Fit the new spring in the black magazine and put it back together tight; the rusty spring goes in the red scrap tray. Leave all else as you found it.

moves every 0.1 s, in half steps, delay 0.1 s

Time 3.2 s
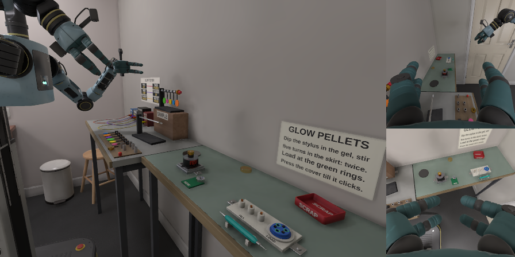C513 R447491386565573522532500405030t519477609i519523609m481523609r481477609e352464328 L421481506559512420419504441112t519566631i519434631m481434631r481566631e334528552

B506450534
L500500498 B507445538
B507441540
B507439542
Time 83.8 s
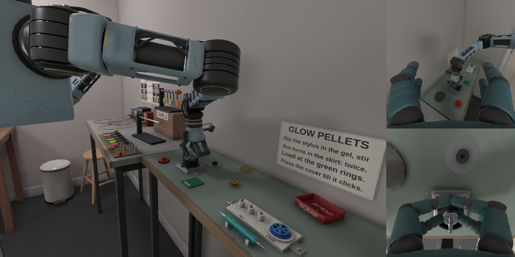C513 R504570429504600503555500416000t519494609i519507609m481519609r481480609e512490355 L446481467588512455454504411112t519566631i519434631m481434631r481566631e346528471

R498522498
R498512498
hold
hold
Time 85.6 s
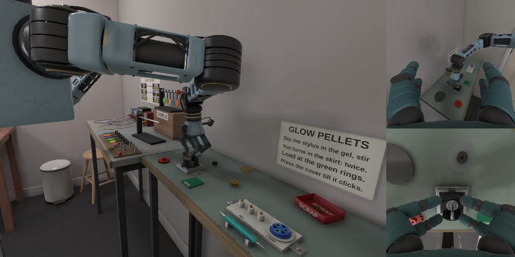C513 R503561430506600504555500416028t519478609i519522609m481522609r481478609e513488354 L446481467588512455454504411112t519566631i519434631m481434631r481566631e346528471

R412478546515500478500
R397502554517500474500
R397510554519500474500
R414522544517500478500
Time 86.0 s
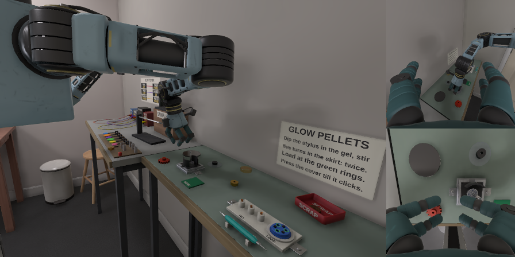C513 R486557440522597514555500416028t519478609i519522609m481522609r481478609e509487366 L446481467588512455454504411112t519566631i519434631m481434631r481566631e346528471

R438534529512500485500
R468536514507500493500e479512538
R487530505e490510517
R498516500
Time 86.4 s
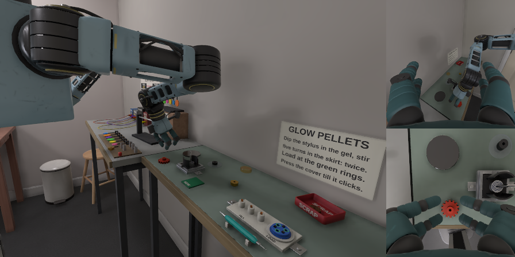C513 R478563444529594519554500416028t519478609i519522609m481522609r481478609e505490375 L445481467588512455454504411112t519566631i519434631m481434631r481566631e346528471

hold
hold
hold
hold
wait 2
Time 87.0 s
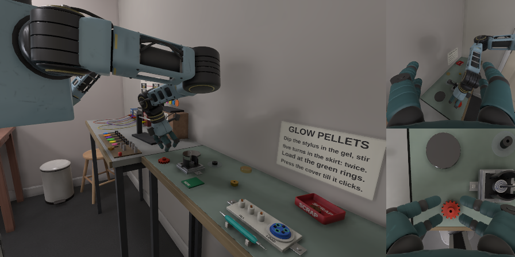C513 R478564444528594519555500416028t519478609i519522609m481522609r481478609e505490375 L445481467588512455454504411112t519566631i519434631m481434631r481566631e346528471

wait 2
R500508496
R500520496
R498536496
R498544498
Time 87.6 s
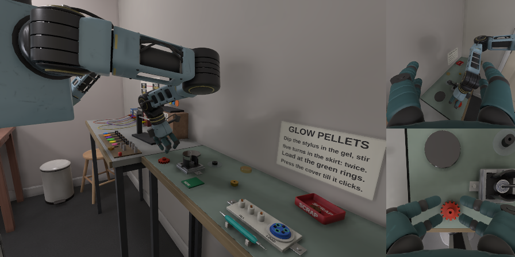C513 R478566444529594519554500416028t519478609i519522609m481522609r481478609e505491374 L445481467588512455454504411112t519566631i519434631m481434631r481566631e347528471

R498542496
R498530498
R498516498
R500506498
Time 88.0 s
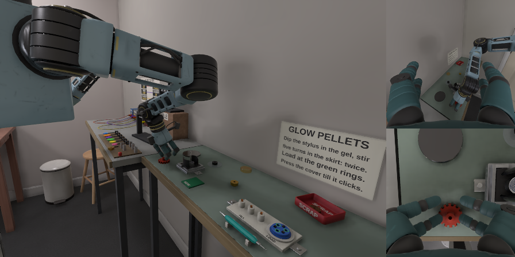C513 R478573444528594519554500416028t519478609i519522609m481522609r481478609e504495375 L445481467588512455454504411112t519566631i519434631m481434631r481566631e346528471

hold
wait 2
R498500498t500505500i500495500m500495500r500505500
hold
Rt500505500i500495500m500495500r500505500
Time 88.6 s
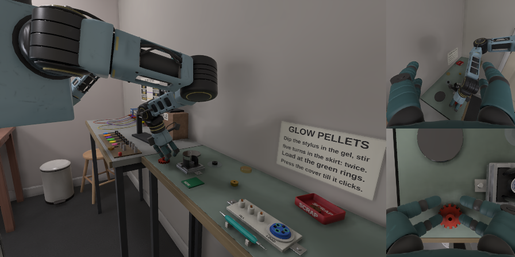C513 R478574444528594519555500416026t519479609i519521609m481521609r481479609e504495375 L445481467588512455454504411112t519566631i519434631m481434631r481566631e346528471

R500500498t500505500i500495500m500495500r500505500
Rt500505500i500495500m500495500r500505500
Rt500505500i500495500m500497500r500503500
Rt500505500i500495500m500501500r500499500
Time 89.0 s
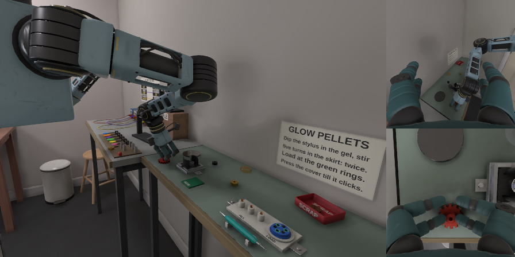C513 R478574444528594519555500416013t519486609i519515609m481516609r481485609e504495375 L445481467588512455454504411112t519566631i519434631m481434631r481566631e347528471

Rt500505500i500495500
R500500498500500498500t500505500i500495500
Rt500505500i500495500
Rt500504500i500495500
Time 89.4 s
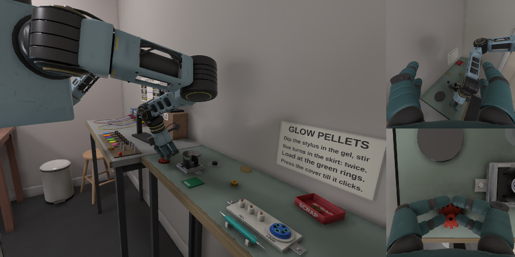C513 R478574444529594519555500416000t519493609i519508609m481516609r481484609e504495376 L445481467588512455454504411112t519566631i519434631m481434631r481566631e347528471

Rt500500499i500499499m500498499r500502499
R500498498t500500498i500499498m500497498r500503498
R500494498t500502498i500498497m500496498r500504498
R500488498t500502499i500498499m500496499r500504499
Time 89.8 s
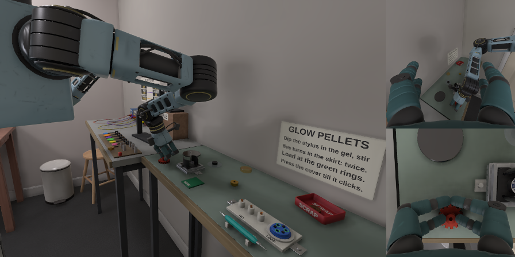C513 R478574444529594519555500416000t519494609i519507609m481516609r481485609e504495376 L445481467588512455454504411112t519566631i519434631m481434631r481566631e347528471

R498480498i500498499
R498464498
R500444496
R502422496
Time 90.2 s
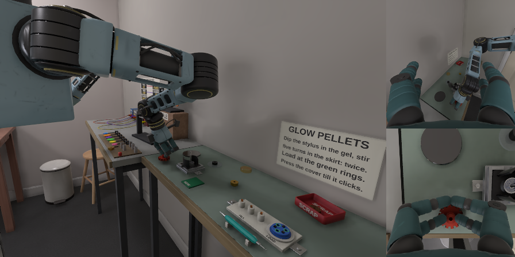C513 R478569444529594519555500416000t519494609i519507609m481515609r481485609e504494375 L445481467588512455454504411112t519566631i519434631m481434631r481566631e347528471

R511410491
R535422478
R563446463
R584474452
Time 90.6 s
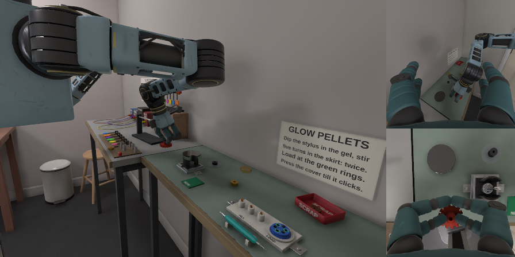C513 R482555442529594519555500416000t519494609i519507609m481515609r481485609e507487371 L445481467588512455454504411112t519566631i519434631m481434631r481566631e346528471

R595494447
R591504448e522490420
R582506453
R560502467
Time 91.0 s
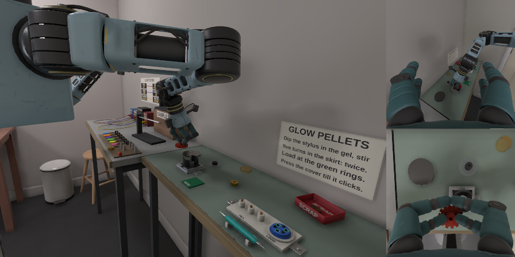C513 R498554433529594519555500416000t519494609i519507609m481515609r481485609e513484356 L446481467588512455454504411112t519566631i519434631m481434631r481566631e347528471

R539502476
hold
R507500495
hold
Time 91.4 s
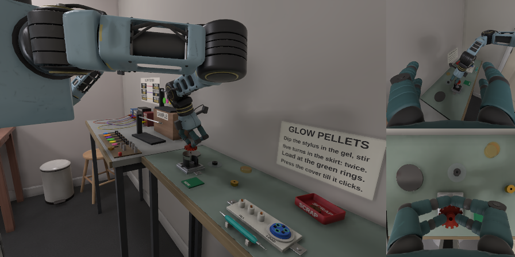C513 R505554429529594519555500416000t519494609i519507609m481515609r481485609e514484348 L446481467588512455454504411112t519566631i519434631m481434631r481566631e346528471

hold
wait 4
R496500498
Rt500501499
hold
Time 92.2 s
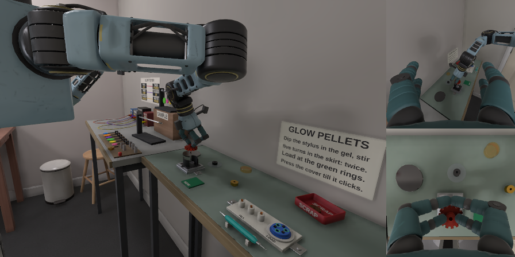C513 R505554429529594519555500416000t519494609i519507609m481515609r481485609e514484348 L446481467588512455454504411112t519566631i519434631m481434631r481566631e346528471

hold
R498504500
R498510500i500499499
R498516500
R498518500
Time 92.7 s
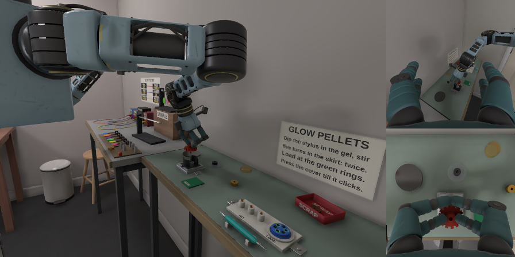C513 R505555429529594519555500416000t519494608i519507609m481515609r481485609e514484349 L446481467588512455454504411112t519566631i519434631m481434631r481566631e346528471

R498526500
R498534498
R498540498
R498542498
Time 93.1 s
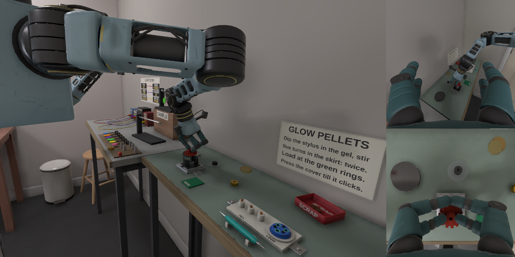C513 R505561429529594519554500416000t519494608i519507608m481515609r481485609e513487350 L446481467588512455454504411112t519566631i519434631m481434631r481566631e346528471

R498536498i500498499
R498528498
hold
hold
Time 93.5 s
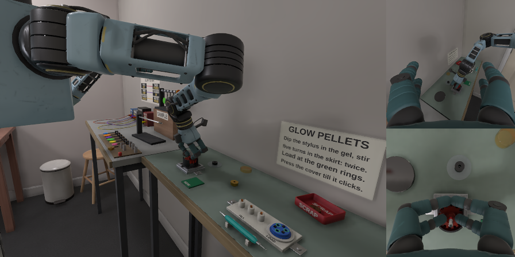C513 R505567429529594519554500416000t519494608i519507608m481515609r481485609e513489351 L446481467588512455454504411112t519566631i519434631m481434631r481566631e346528471

hold
Ri500499499
Rt500496501i500503500m500499499r500500499
Rt500488501i500510501m500504500r500496500
Rt500484501i500515501m500507500r500493500
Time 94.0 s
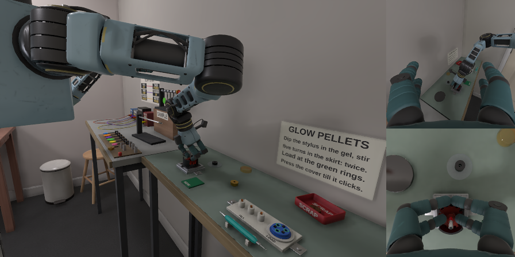C513 R505567429529594519555500416005t519490609i519510609m481516609r481484609e513489351 L446481467588512455454504411112t519566631i519434631m481434631r481566631e346528471

R498496498t500488500m500507500r500493500
R500494498
R500486498
R500476498
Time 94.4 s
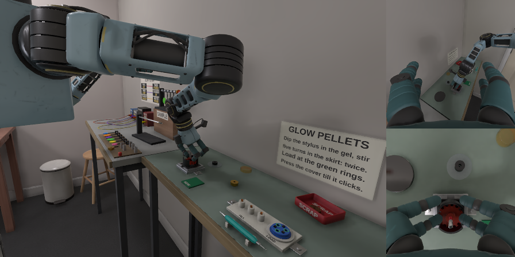C513 R505567429529594519555500416028t519478609i519522610m481522610r481478609e513489351 L446481467588512455454504411112t519566631i519434631m481434631r481566631e346528471

R498454500
R506438503
R537444514e502470498
R571464529
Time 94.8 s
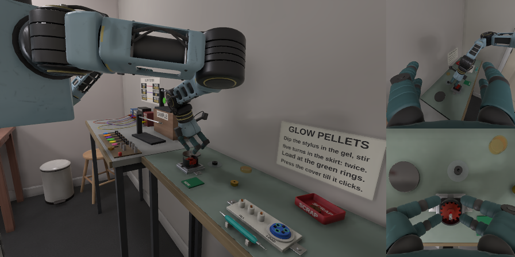C513 R506558430529594519555500416029t519478609i519523610m481523610r481477609e513487350 L446481467588512455454504411112t519566631i519434631m481434631r481566631e346528471

R598488540
R606508541
R589530533
R562546523
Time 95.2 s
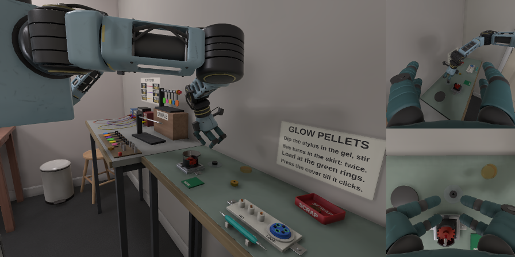C513 R523557436529594518554500416029t519478609i519523610m481523610r481477609e513484352 L446481467588512455454504411112t519566631i519434631m481434631r481566631e346528471

R531546512
R512536503
R500520498
hold
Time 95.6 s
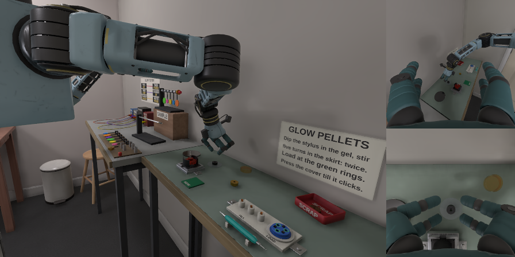C513 R529564439529594518554500416029t519478609i519523610m481523610r481477609e512488356 L446481467588512455454504411112t519566631i519434631m481434631r481566631e346528471

R498502498
hold
hold
R498508498
R500520498500500502500
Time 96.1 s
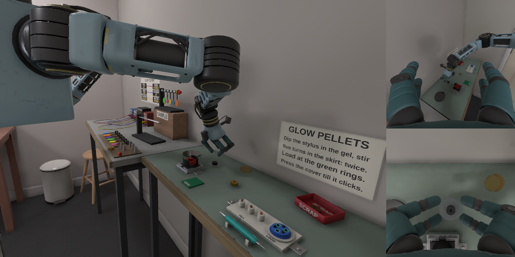C513 R529565439529594519555500416029t519478609i519523610m481523610r481477609e512488356 L446481467588512455454504411112t519566631i519434631m481434631r481566631e346528471

R500534500
R500544500
R500542500
R498532498
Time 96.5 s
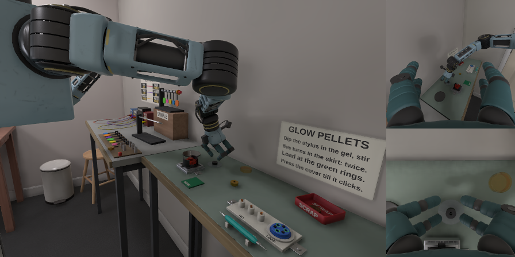C513 R529571439528594518555500416029t519478609i519523610m481523610r481477609e512491357 L446481467588512455454504411112t519566631i519434631m481434631r481566631e346528471

R498516498
hold
hold
hold
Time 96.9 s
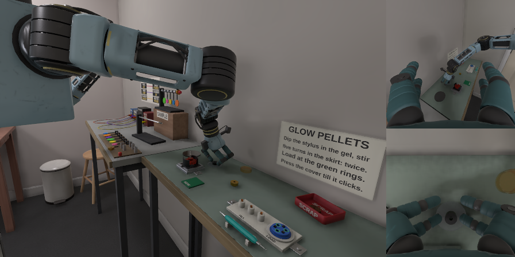C513 R529575439528594519555500416029t519478609i519523610m481523609r481477609e511493358 L446481467588512455454504411112t519566631i519434631m481434631r481566631e346528471

R500500498t500505500i500495500m500495500r500505500
R498502498
Rt500505500i500495500m500495500r500505500
Rt500505500i500495500m500495500r500505500
Rt500505500i500495500m500495500r500499500
